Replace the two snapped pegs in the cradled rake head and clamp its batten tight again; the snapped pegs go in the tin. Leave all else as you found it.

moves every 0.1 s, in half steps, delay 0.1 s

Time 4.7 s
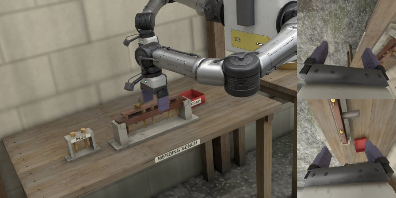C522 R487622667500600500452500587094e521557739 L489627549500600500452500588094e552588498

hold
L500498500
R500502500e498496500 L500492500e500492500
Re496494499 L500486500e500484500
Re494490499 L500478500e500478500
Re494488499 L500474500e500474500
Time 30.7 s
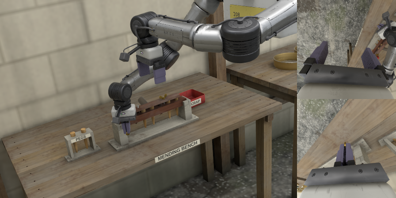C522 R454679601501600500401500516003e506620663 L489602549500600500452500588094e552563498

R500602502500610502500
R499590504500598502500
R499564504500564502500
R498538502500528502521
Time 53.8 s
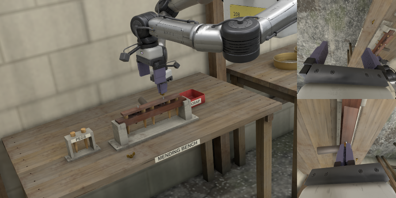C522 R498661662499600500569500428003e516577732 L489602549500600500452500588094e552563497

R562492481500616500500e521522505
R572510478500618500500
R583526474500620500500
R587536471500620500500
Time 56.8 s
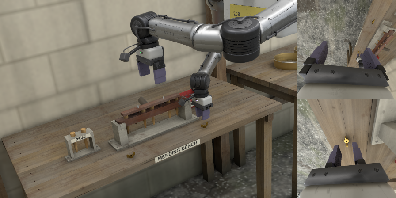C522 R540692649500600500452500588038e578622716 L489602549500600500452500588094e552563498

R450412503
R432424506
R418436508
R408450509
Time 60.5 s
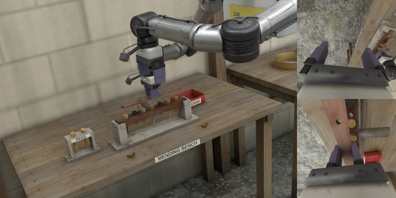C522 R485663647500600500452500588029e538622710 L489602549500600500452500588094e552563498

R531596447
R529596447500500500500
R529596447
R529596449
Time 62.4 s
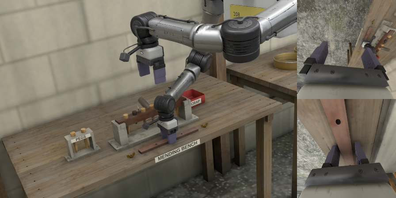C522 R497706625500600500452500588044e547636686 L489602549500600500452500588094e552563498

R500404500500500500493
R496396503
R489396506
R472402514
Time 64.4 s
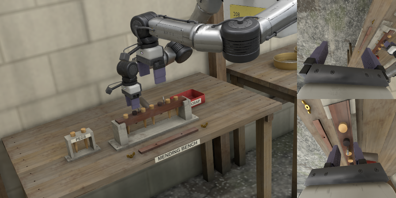C522 R461668643500600500452500588037e524623696 L489602549500600500452500588094e552563498

R500538500500500500463
R500526500
R500514500
hold
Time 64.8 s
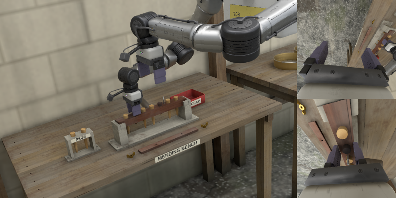C522 R462676643500600500452500588034e525625694 L489602549500600500452500588094e552563498

hold
hold
hold
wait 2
R500474500
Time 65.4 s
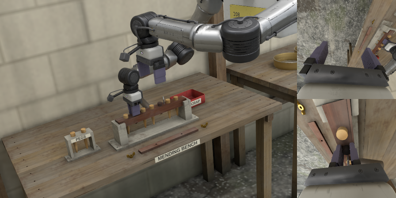C522 R462676643500600500452500588021e525625694 L489602549500600500452500588094e552563498

R500446500
R498424500
R500416502
R505410505502500498500
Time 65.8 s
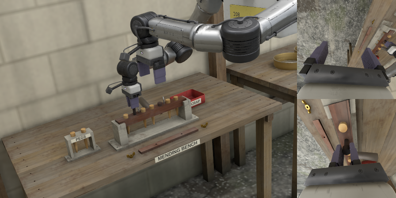C522 R462665643499600500452500588021e524623696 L489602549500600500452500588094e552563498

R512410512e480472527
R529440532503498493500e488458554
R550478555506498489500e499444581
R567510571508500485500e512436595
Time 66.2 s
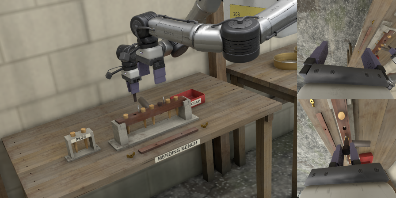C522 R466650647502600502451499587021e521617703 L489602549500600500452500588094e552563497

R574526576508500483500e527444587
R574532576508500483500
R576534576508498483500
R576534576510498484500
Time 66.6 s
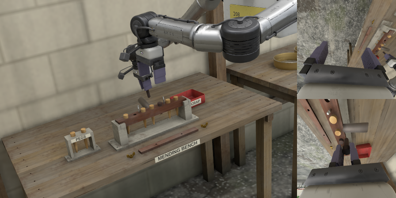C522 R481655663514599508451500587021e526606720 L489602549500600500452500588094e552563498

R574532578510500484500
R572530577508500485500
R574530576508500485500
R574532578510498484500
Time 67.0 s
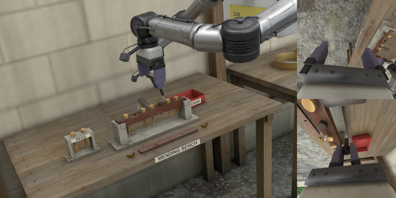C522 R496662679524596514450500587021e535598732 L489602549500600500452500588094e552563497

R574532578510498484500
R572530577510500484500
R574530576510500484500e536468527
R574530576508500485500
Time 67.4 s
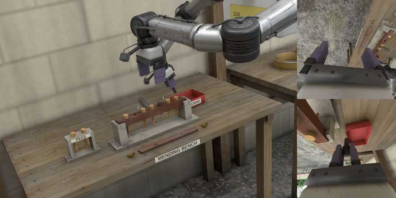C522 R511668695534592520450500587021e542589740 L489602549500600500452500588094e552563497

R574532576508498485500
R572534577510498484500
R567534569510500486500
R550536551508500489500
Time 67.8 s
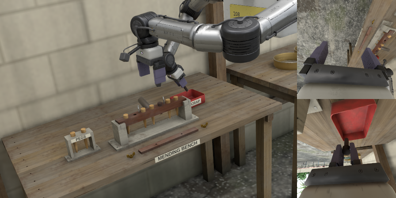C522 R527675711544586526449500586021e548583744 L489602549500600500452500588094e552563497

R531534530505498491500
R512520510
R502506502502500498500
hold
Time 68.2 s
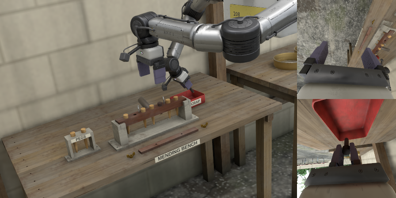C522 R532680716548583529449500586021e551585744 L489602549500600500452500588094e552563497

hold
R500522500
R500542500500498500500
R502554498
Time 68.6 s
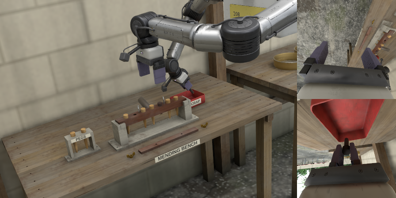C522 R532683716549582529449500586021e551586743 L489602549500600500452500588094e552563498

R500552498
R500542498500498500500
R500530500500498500514
R500516500
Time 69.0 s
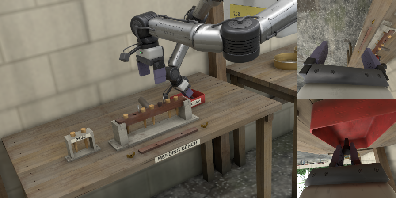C522 R532693716549582530448500585021e553595739 L489602549500600500452500588094e552563498

hold
R500500500
hold
hold
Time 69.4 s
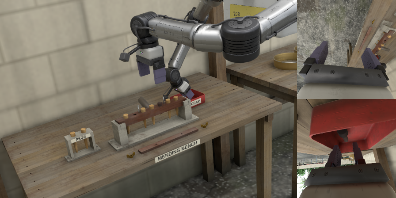C522 R532694716548582530447500585035e553597738 L489602549500600500452500588094e552563498

hold
hold
hold
hold
R500472500500500500503
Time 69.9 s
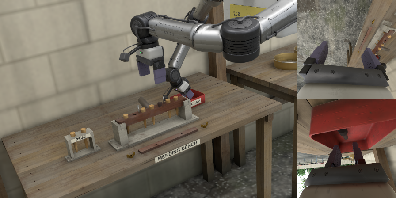C522 R532694716548582530447500585035e553597738 L489602549500600500452500588094e552563498

R500440498
R493414495498500502500
R485408482497502505500e482428531
R469422456494502511500
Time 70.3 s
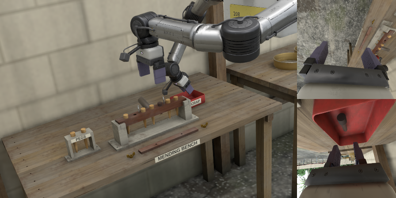C522 R532684715548583530447500585038e551588742 L489602549500600500452500588094e552563498

R454444432490502516500
R441464415488502518500
R435474410487502520500
R437478410487502522500
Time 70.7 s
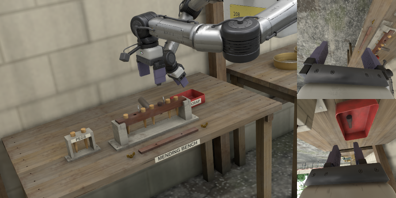C522 R523671703539589524448500586038e547583744 L489602549500600500452500588094e552563497

R439478412487502522500
R439478410487502520500
R437478410487502520500
R437478410487502522500
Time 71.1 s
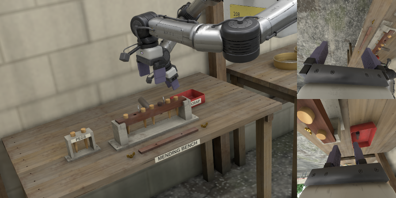C522 R510666685526595515450500586038e543592739 L489602549500600500452500588094e552563498

R437480412487502522500
R439490416487502522500
R445504425487502522500
R465520451489502520500
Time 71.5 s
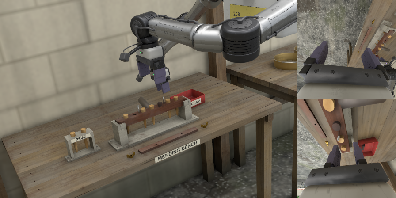C522 R497662667510599506451500587038e538602730 L489602549500600500452500588094e552563498

R482530474492500513500
R495524493497500507500
R498510498
hold
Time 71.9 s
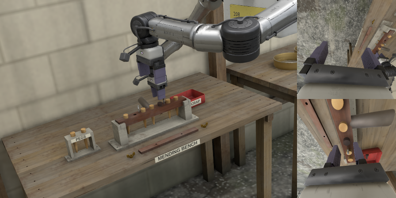C522 R492667659501600500451500587038e538608725 L489602549500600500452500588094e552563498

hold
hold
hold
R500518500
R500534502
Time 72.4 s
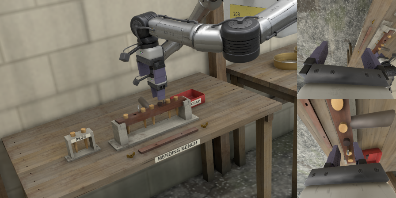C522 R492667659500600500452500588038e538608725 L489602549500600500452500588094e552563498

R502540500
R502536500498500502463
R500526500
R500514500500500500500
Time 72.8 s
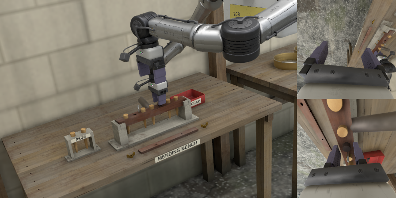C522 R492674659500600500452500588038e540611723 L489602549500600500452500588094e552563498

hold
hold
hold
hold
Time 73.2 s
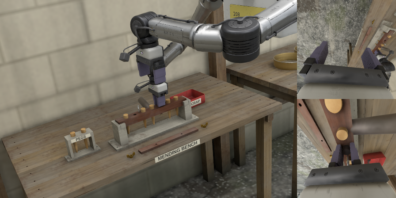C522 R492676659500600500452500588021e540612723 L489602549500600500452500588094e552563498

hold
hold
R500476502
R500448500e496484513
R500428502
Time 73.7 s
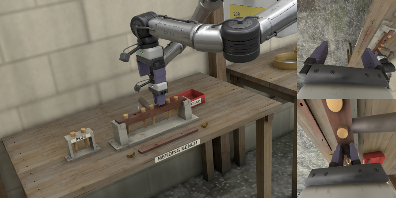C522 R492673659500600500452500587021e540611723 L489602549500600500452500588094e552563498

R500420500
R503412506
R506412513501500496500
R519442534505498491500
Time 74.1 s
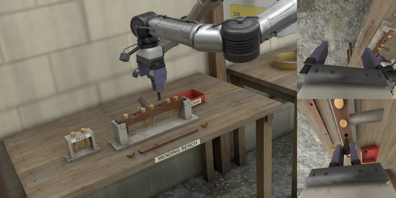C522 R492656660500600500452500587021e538605728 L489602549500600500452500588094e552563497

R530478556508498487500
R541514577510498482500
R547532586511500480500e534456540
R549540588511500480500
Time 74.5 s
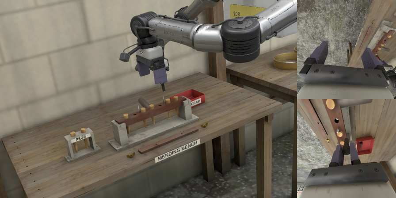C522 R499653673510599505451500587021e539594736 L489602549500600500452500588094e552563497

R549542588511498480500
R547542588511498480500
R547542588512498482500
R549540588512498482500
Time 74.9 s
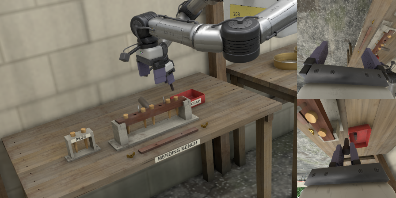C522 R509661691524596513450500587021e546586742 L489602549500600500452500588094e552563497

R549540588513498480500
R547540588513498480500
R545542587511498480500
R546544584511498480500
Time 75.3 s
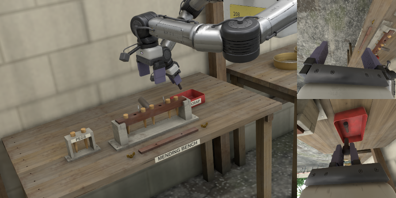C522 R519670709536591522448500586021e550581745 L489602549500600500452500588094e552563497

R544544579512498482500
R533540558510498486500
R519534532508500489500
R506520511
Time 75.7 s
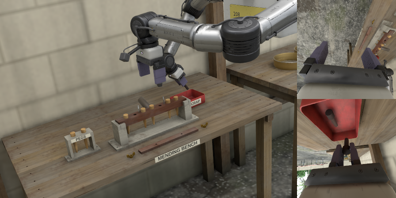C522 R527679723547584529448500585021e552582745 L489602549500600500452500588094e552563497

hold
hold
R500500500
R500504500
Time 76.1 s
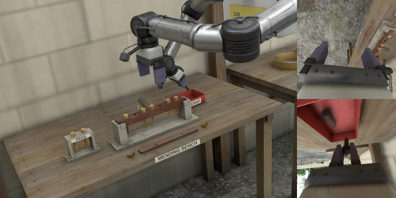C522 R527680724548582530448500585021e552584744 L489602549500600500452500588094e552563498

R500522500
R500540500
R500552498
R500552500
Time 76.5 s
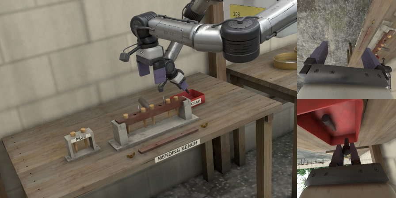C522 R527686724548582530448500585021e552588743 L489602549500600500452500588094e552563498

R500542500
R500530500500500500514
R500516500
hold
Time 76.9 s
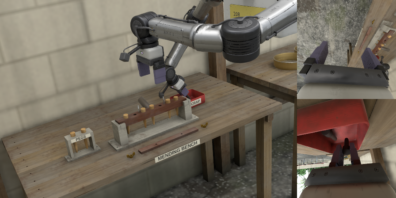C522 R527694724549582530448500585021e553596739 L489602549500600500452500588094e552563498

R500500500
hold
hold
hold
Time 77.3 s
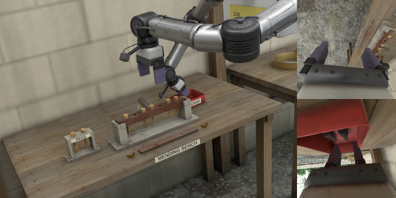C522 R527694724548582530448500585035e553596738 L489602549500600500452500588094e552563498

hold
hold
R500496500
R498472498498500502500
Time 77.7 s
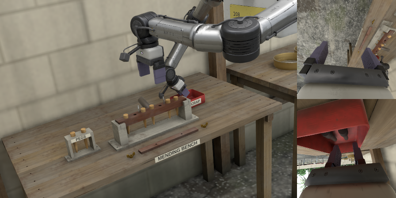C522 R527694724548582530448500585035e553596738 L489602549500600500452500588094e552563498

R491446495497500505500
R478422491494500513500e497432535
R467412482489502520500e501422536
R458408476485502524500e512428531
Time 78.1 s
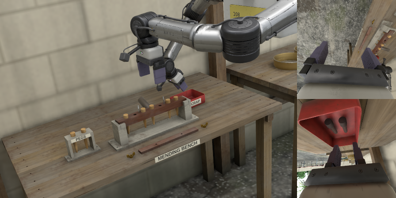C522 R524682722543586527448499585035e552588743 L489602549500600500452500588094e552563498

R452410473484502527500e543464518
R447412469482502529500e581508504
R447414469482504529500e598544490
R445416469480504531500e591566475
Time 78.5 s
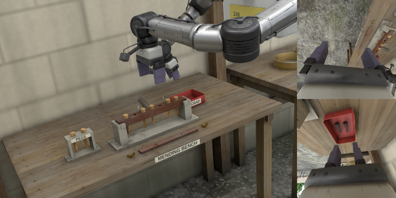C522 R514663717526595515449500586035e561579747 L489602549500600500452500588094e552563497

R443422472481504533500e574574465
R454444476484504531500e552560468
R465470483488502526500e534548471
R480490491492502515500e520530481
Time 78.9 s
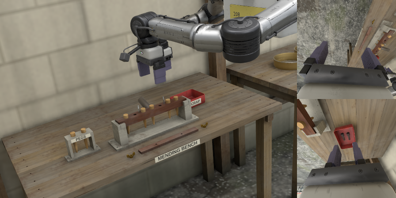C522 R504649711505600503451500587035e576592742 L489602549500600500452500588094e552563497

hold
hold
hold
B500500501
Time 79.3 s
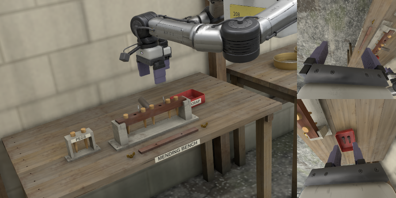C522 R502649711500600500452500588035e579595740 L489602549500600500452500588094e552563498

B500500507
B500501519
B500502533
B500503546
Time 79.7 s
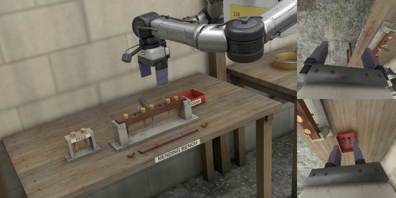C522 R499649707500600500449500586035e576595739 L492602545500600500449500586094e555563496

R500500498 B500503557
B500504566
B501504573
B501505578
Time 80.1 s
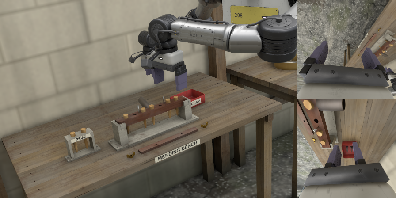C522 R485649686500600501435500576035e557595732 L505602525500600500435500576094e574563489

B501505580
B501504578
B502504573
B502503567
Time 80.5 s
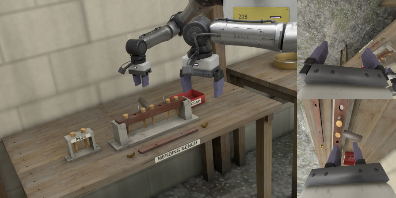C522 R473649655500600501420500560035e532595716 L528602503500600500420500559094e604563483

B501503558
B501502548
B501502535
B501501521
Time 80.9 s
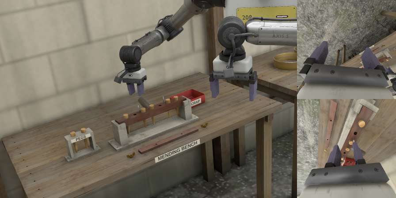C522 R468649633500600501411500546035e515595700 L547602491500600500411500546094e626563483

hold
hold
hold
hold
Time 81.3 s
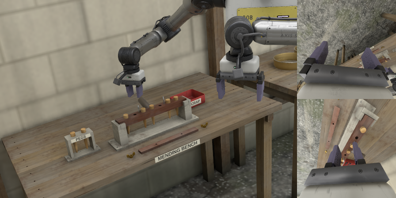C522 R467649629500600501410500544035e512595697 L549602489500600500410500544094e631563484

hold
hold
hold
R500502500 L500502500
R500514500e500514500 L500514500e500514500
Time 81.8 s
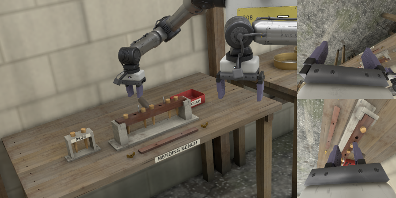C522 R467649629500600500410500544035e512595697 L549602489500600500410500544094e631563484

R500530500e500530500 L500530500e500530500
R500544500e500544500 L500546500e500544500
R500548500e500546500 L500548500e500546500
R500544500e500546500 L500544500e500546500
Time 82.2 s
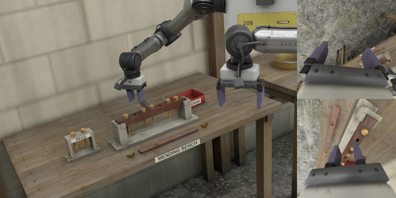C522 R467656629500600500410500544035e512601697 L549609489500600500410500544094e631568484

R500532500e500536502 L500532500e500536500
R500516500
L500502500
hold
